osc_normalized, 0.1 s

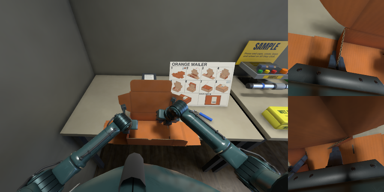R 495 -130 48, 36 22 -91, -6 -97 -25, 0. L 492 52 18, 47 -6 -88, -13 -99 0, 3. Base. Head -4 43. Camera 111 -6 609, 73 -5 -68, -7 -100 0

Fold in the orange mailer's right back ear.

[-0.070, -0.031, -0.002, 0.035, -0.003, 0.007, 1.00, 0.000, 0.000, 0.000, 0.000, 0.000, 0.000, 0.94, 0.000, 0.000, 0.000, 0.000, 0.000]
